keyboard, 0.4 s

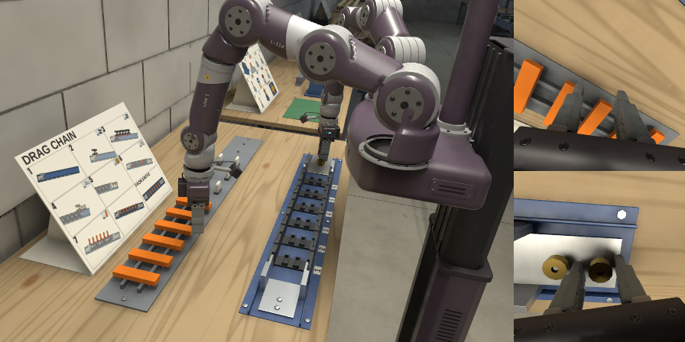R 290 629 1463, 0 100 1, 0 -1 100, 41. L -103 575 877, 0 100 0, 13 0 -99, 42. Base. Camera 656, 3 44 90, 100 -7 0

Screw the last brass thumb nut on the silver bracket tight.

R> q49
